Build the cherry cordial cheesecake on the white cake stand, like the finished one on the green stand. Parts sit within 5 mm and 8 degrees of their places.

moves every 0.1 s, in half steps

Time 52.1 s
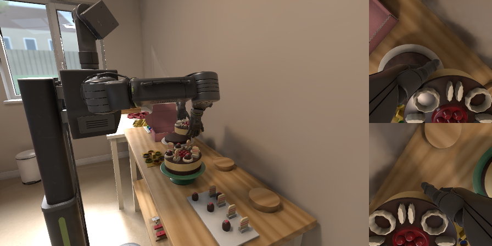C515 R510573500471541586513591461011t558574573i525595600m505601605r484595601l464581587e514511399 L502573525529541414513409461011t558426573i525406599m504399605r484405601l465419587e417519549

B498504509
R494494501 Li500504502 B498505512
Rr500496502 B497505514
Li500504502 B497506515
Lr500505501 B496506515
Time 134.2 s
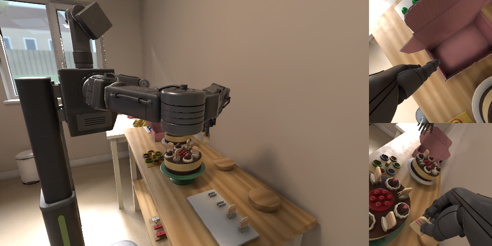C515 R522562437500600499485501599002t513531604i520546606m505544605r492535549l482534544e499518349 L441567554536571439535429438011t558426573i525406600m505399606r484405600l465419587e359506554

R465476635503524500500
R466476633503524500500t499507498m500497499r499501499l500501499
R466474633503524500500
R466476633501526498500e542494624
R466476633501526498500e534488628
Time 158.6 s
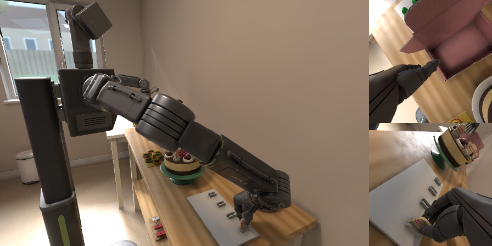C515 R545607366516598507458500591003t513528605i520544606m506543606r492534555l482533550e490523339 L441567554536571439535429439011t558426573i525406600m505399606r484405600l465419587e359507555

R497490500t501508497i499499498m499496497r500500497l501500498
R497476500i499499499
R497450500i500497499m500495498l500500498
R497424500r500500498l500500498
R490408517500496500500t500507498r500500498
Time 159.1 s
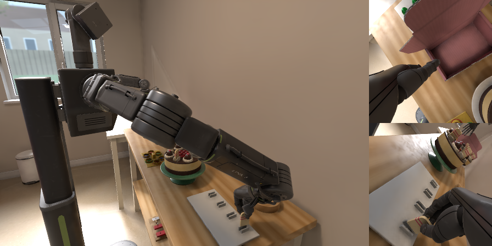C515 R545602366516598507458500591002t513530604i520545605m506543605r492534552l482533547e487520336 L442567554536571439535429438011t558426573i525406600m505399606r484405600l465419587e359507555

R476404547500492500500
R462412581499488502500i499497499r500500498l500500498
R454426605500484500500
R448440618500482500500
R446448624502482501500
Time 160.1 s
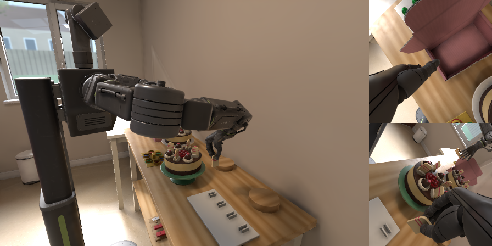C515 R527573409514599510439501579001t513530604i520544605m506543606r491534548l482534544e487516336 L441567554536571439535429438011t558426573i525406600m505399606r484405600l465419587e359507555

R444454622502482501500e554508551
R444454622502482501500e557504561
R444454622502480501500
R444452622500480500500
R444452622500480500500
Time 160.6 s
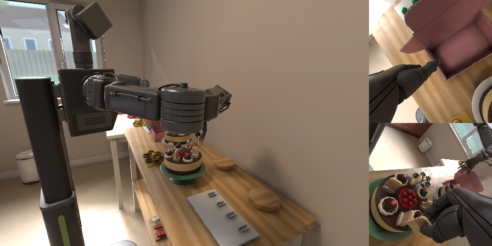C515 R515563436512599511428501570001t513530604i520544605m506543606r491534548l482534544e499517349 L441567554536571439535429438011t558426573i525406600m505399606r484405600l465419587e359507554

R444454622503482500500
R444454622503482500500e554492607
R444454622502482501500
R444454622502482501500
R444452622502482501500
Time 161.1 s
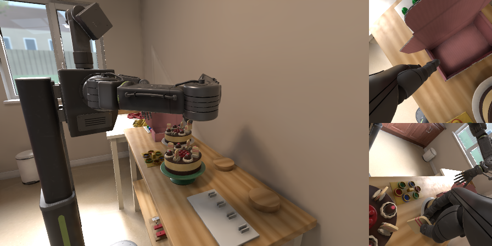C515 R504554463510599513419500559001t513530604i520544605m506543606r491534548l482534544e511516373 L441567554536571439535429438011t558426573i525406600m505399606r484405600l465419587e359507554

R443452621503482500500
R444452620503482500500e512478634
R444454620501480498500e501472639
R445456621501480498500e490470641
R444460622502480501500e478460637
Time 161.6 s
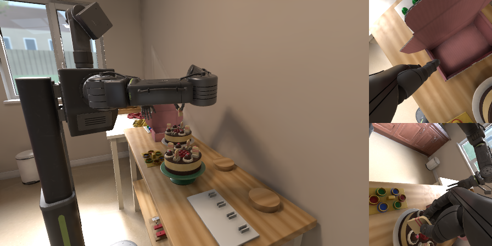C515 R493545487508599514413501548001t513530604i520544605m506543606r491534548l482534544e513511402 L441567554536571439535429439011t558426573i525406600m505399606r484405600l465419587e359507554

R447480619502482501500e469470633
R451516610503484500500e464492622
R461560585503488500500e469526591
R477602550e482552556
R490624520503496500500e490566527
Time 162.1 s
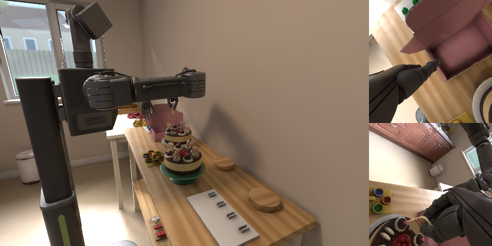C515 R482547510506599515407500537001t513530604i520544605m506543606r491534548l482534544e507511425 L441567555536571439535429439011t558426573i525406600m505399606r484405600l465419587e359507554

R499630502
R500614497
R499588494
R498556496
hold
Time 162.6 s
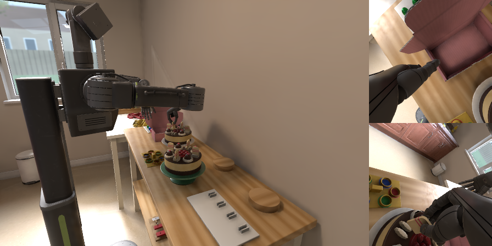C515 R482572512506599516407500536001t513530604i520544605m506543606r491534548l482534544e506523426 L441567554536571439535429439011t558426573i525406600m505399606r484405600l465419587e359507554

Rt499507498i499498499m499495497r500501500
hold
hold
hold
hold
hold
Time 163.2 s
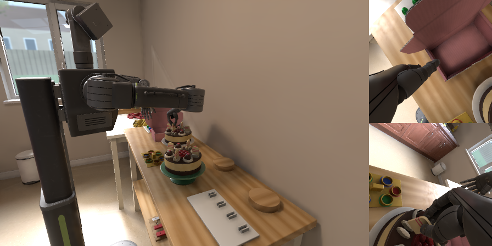C515 R482573512506599516407500536002t513530604i520545605m506542605r491535548l482534544e506524425 L441567554536571439535429439011t558426573i525406600m505399606r484405600l465419587e359507554

R501498496
R502498494
hold
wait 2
R498502496500496500500
R498506496502488501500
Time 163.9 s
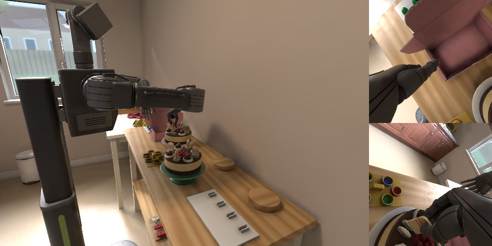C515 R482573512506599516407500536002t513530604i520545605m506542605r491535548l482534544e506524425 L441567554536571439535429439011t558426573i525406600m505399606r484405600l465419587e359507554

R501510496502482501500
R502512497502478501500
R501516496502482501500
R498518496500488500500
R500520497500494500500
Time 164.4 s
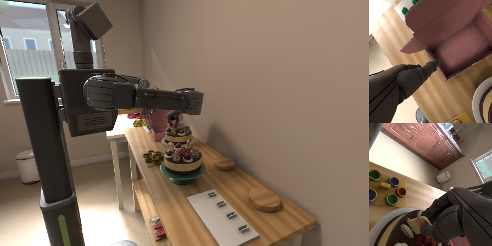C515 R482576512503598517403499524002t513530604i520545605m506542605r491535548l482534544e504527427 L441567554536571439535429439011t558426573i525406600m505399606r484405600l465419587e359507554

R500520497
hold
hold
hold
hold
Rt499506499i500499500m499497499
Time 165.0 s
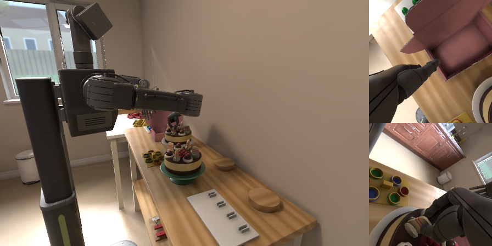C515 R482579512503598517403499523002t513530604i520545605m506542605r491535548l482534544e504528428 L441567554536571439535429439011t558426573i525406600m505399606r484405600l465419587e359507554

R501500496t500502500m500499500
R501500496502498501500t500499500i500501500m500501500
R501498496
R498482496t500498499i500502499m500502499
R497464493t500497500i500503500m500502500
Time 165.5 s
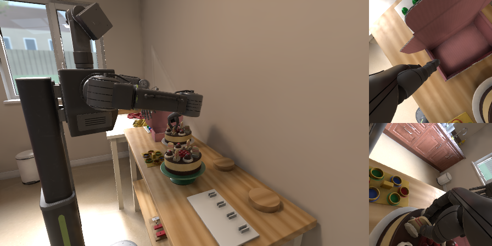C515 R482578511502598518402498522005t513528604i520546605m505544605r491535548l482534544e504528428 L441567554536571439535429439011t558426573i525406600m505399606r484405600l465419587e359507554

R495444477t500494500i500507500m500507500r500500501l500500501
R491434454t500489500i500512501m500515500r500500503l500499502
R487434419t500485501i500516501m500518500l500499504e534464428
R480444390t500487500i500514500m500516500r500500503
R478454376t500493500l501500503
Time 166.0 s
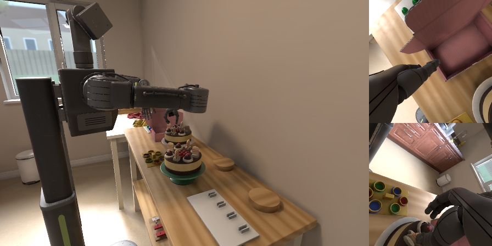C515 R480566501503598518402499522039t513513605i520564606m505563605r491535552l482533547e510522416 L441567554536570439535429439011t558426573i525406600m505399606r484405600l465419587e359507554

R477464378t500498500r500500502
R481472400
R485480428t500501500r500500501l500500501
R490488459
Rr500499501
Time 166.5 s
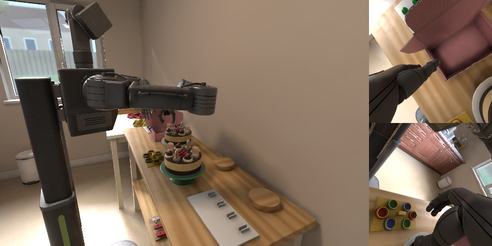C515 R477561482503598518402499522044t513511605i520567605m506568605r491535554l482533549e513520399 L441567554536571439535429439011t558426573i525406600m505399606r484405600l465419587e359507554

hold
hold
Rr500499501
hold
hold
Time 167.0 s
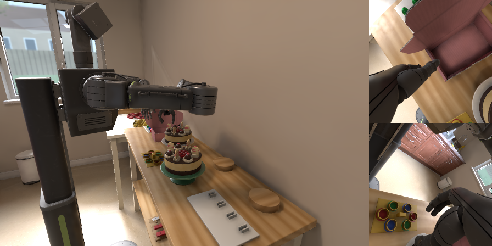C515 R477560481502598518402498522044t513511605i520567605m506568605r492534555l482533550e513520398 L441567554536571439535429439011t558426573i525406600m505399606r484405600l465419587e359507554

hold
hold
hold
hold
hold
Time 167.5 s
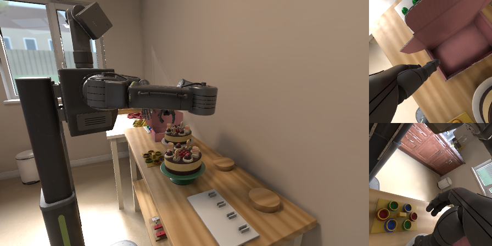C515 R477560481502598518402498522044t513511605i520567605m506568605r492534555l482533550e513520398 L441567554536571439535429439011t558426573i525406600m505399606r484405600l465419587e359507554

done
